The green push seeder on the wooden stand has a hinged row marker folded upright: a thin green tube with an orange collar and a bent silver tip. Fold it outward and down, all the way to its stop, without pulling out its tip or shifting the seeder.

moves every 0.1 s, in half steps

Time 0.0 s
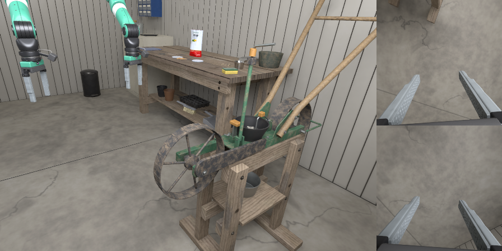C525 R354578473502600498496498400080e328474510 L436578530501600497455498411080e410474567

hold
L503500501
L513504508498498494500
L533508520498494488500
L556512538496490478500
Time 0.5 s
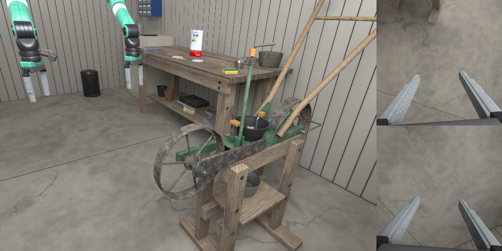C525 R354578473502600498496498400080e328474510 L438578531503600497456498410080e410474568

L577514555495486468500
L592512574494484460500
L599508588491484452500
L597500599492486448500
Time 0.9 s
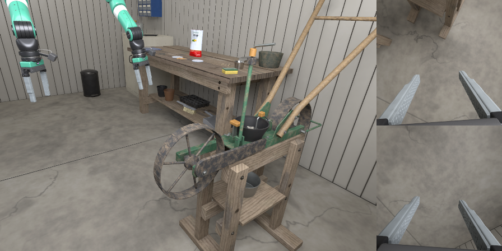C525 R354578473502600498496498400080e328474510 L451580541522597494463503407080e408475572

L582492605491490444500
L558484598489496445500
L528478584486502448500
L498472560483508453500
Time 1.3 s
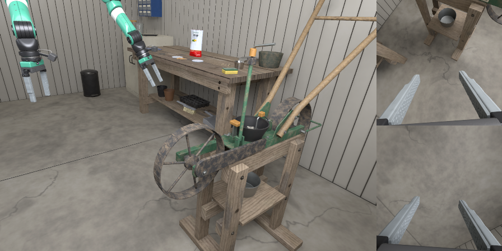C525 R354578473502600498496498400080e328474510 L462579555546588490468506405080e401475577

L472468533479514459500
L455464505477518466500
L451464481477520470500
L458464466479520476500
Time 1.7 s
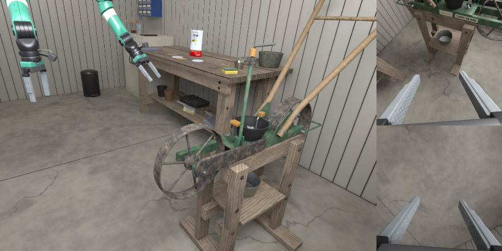C525 R354578473502600498496498400080e328474510 L458574560564573475462502408080e392474577

L471468461482520479500
L487470464484518480500
L498474471490516482500
L507476478492514484500
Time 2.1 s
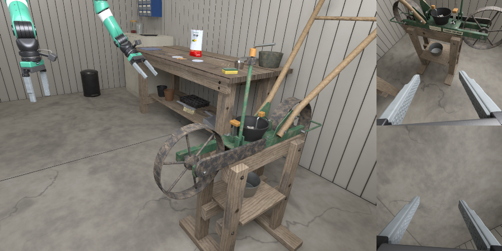C525 R354578473502600498496498400080e328474510 L454569554569563463453499412080e390474573

L509480484493512487500
L507486491497508491500
L506490494497506492500
hold
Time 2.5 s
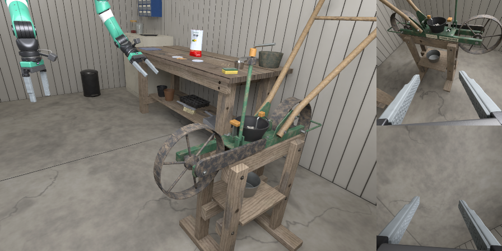C525 R354578473502600498496498400080e328474510 L455567553570557458448500414080e393474572

hold
hold
hold
hold
B503502498
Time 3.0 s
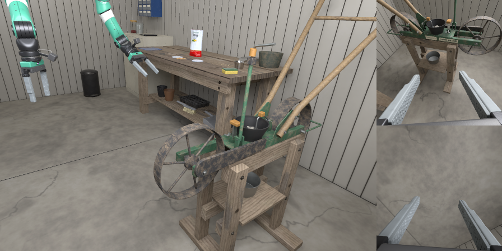C525 R354578473502600498496498400080e328474510 L455566552570556457447500415080e393474572

B508507494
B515513488
B522520482
B529525477
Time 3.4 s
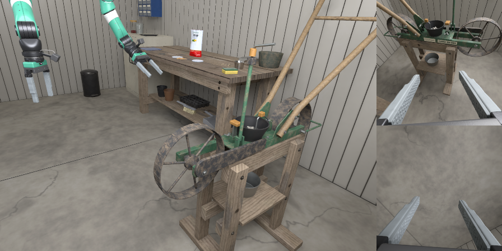C525 R359578471502600498493498400080e334474509 L463566547569556454445500417080e402474569

B535530473
B540534469
B544538466
B548541463
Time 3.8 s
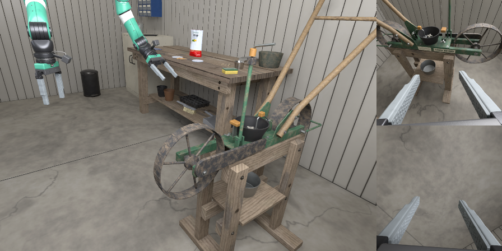C525 R373578466502600498484498401080e352474506 L483566533565556449438500422080e424474560

B551543460
B554544458
B555545458
B555545458
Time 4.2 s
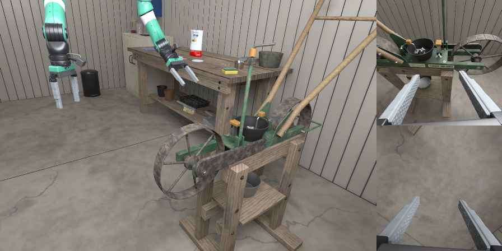C525 R391578457502600498472498404080e375474500 L509566510558556441429500430080e453474544

B554545458
B552544459
B549542461
B546538464
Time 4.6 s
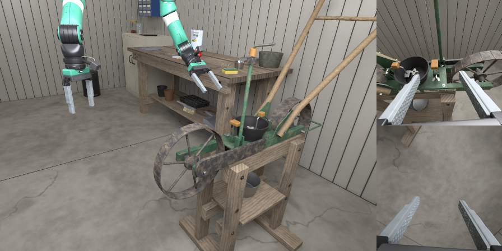C525 R408578446501600498461498408080e397474490 L531566484550556434421500439080e480474525

L498500501 B541534468
B536531472
B530526476
B524521481
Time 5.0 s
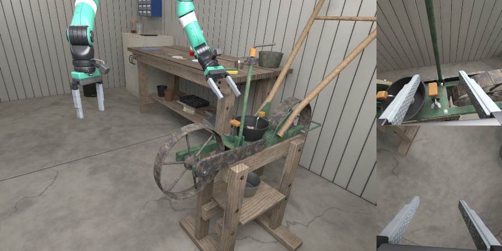C525 R419578438501600497454498411080e412474482 L544566466545556431416500446080e498474509

B517515486
B511510492
hold
hold
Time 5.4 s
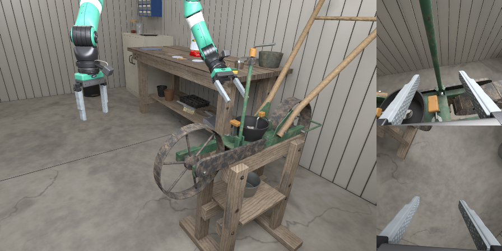C525 R423578434501600497450498413080e417474479 L550566457542556429414500449080e503474503

hold
hold
hold
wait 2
R500504500
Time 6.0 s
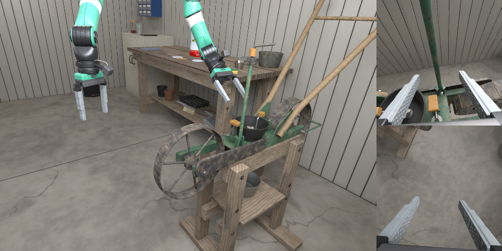C525 R423578434501600497450498413080e417474479 L549566458543556429414500449080e503474504

R500508500e500508500 Le483504500
R500512500e500512500 L500498500e475508500
R500516500e499518503 Le466512501
R500520500e501522502 Le462514501
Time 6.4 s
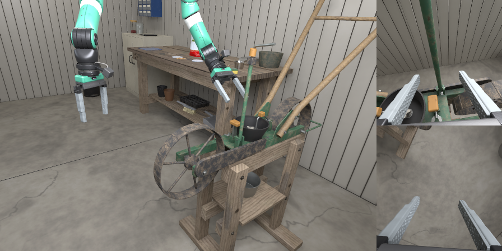C525 R423580434501600497450498413080e417475479 L549566458542556429414500449080e500475504

R500524500e501526502 Le460518501
R500530500e501530502 Le458520500
R500534500e500534500 Le456522501
R500538500e500538500 Le456526501
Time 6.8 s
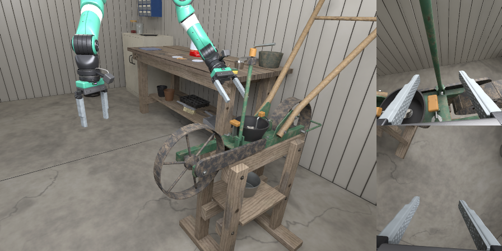C525 R423585434501600497450498413080e417480479 L549566458542557429414500449080e494478504

R500540500e500542500 Le454528502
R500544500e501546502 Le456530501
R500548500e501550502 Le456532501
R500552500e500552500 Le456534501
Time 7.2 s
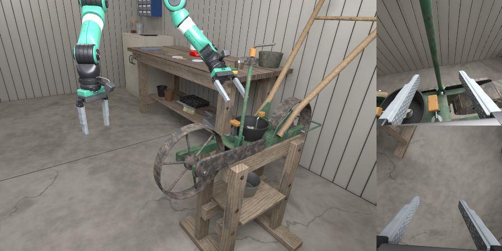C525 R423592434501600497450498413080e417487479 L549566458542557429414500449080e487483504

R500554500e500554500 Le458536500
R500556500e500556500 Le460536500
R500558500e500556500 Le461538499
R500560500e501556497 Le464538500
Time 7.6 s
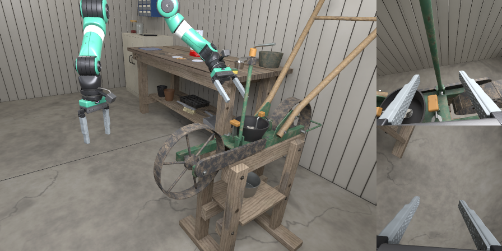C525 R423601434501600497450498413080e417496479 L549566458542557429414500449080e480488504

R500560500e501556496 Le466538499
R500562500e502556493 Le468538501
R500562500e502556493 Le470538500
R500564500e501556491 Le473540501
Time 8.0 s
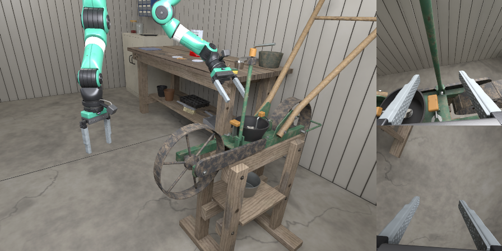C525 R423609434501600498450498413080e417504478 L549566458542557429414500449080e475494505

R499560498e501556496 Le473540501
R500558500e501556497 Le475540500
R500554500e501556502 Le477540500
R500556500e500556500 Le478540499
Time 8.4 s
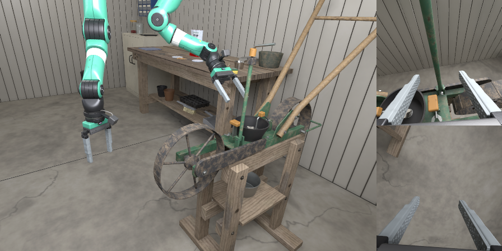C525 R423620434501600497450498413080e417513477 L549566458542557429414500449080e471501505

R500556500e501556502 Le479542501
R500556500e500558500 Le481542500
R500556500e501558502 Le481544500
R501554502e499558504 Le483544500
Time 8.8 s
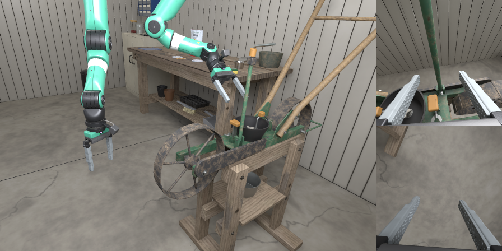C525 R423628434501600497450498413080e417522477 L549566458542557429414500449080e467507505

R500552500e500558506 Le485544499
R500550500e499558509 Le485544501
R500546500e498558511 Le487546500
R500542500e499552509 Le489542500
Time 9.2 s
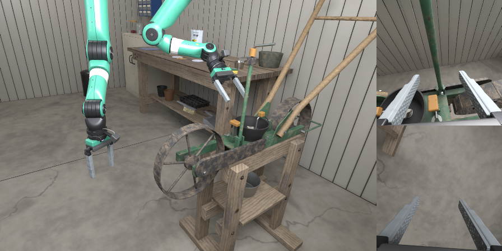C525 R423637434501600498450498413080e417531478 L549566458542557429414500449080e465514505

R500538500e499546504 Le492538501
R500536500e501538502 Le494532500
R500532500e500532500 Le496528499
R500528500e500526500 L500502500e497524499
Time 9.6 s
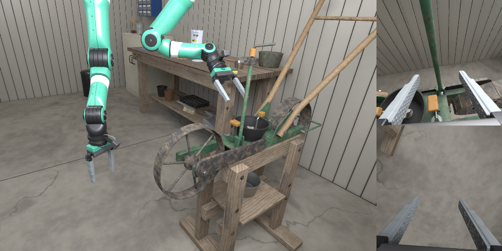C525 R423642434501600498450498413080e417538479 L549566458542557429414500449080e464520505

R500524500e500522500 Le497520499
R500518500e499518498
R500514500e500514500
hold
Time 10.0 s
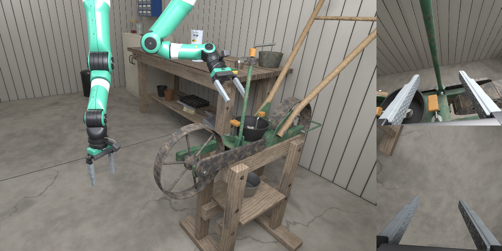C525 R423645434501600497450498413080e417541479 L549566458542556429414500449080e463522504

hold
R500502500
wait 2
L509498490500498500484
L520494480500498500468
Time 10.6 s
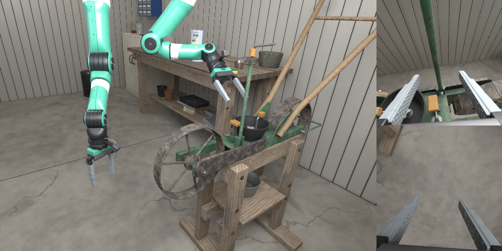C525 R423645434501600497450498413080e417542479 L550566457543557429414500448080e464523506

L531488468500498500500
L535484460500498500460
L532484459500498500473
L525484463497498499483
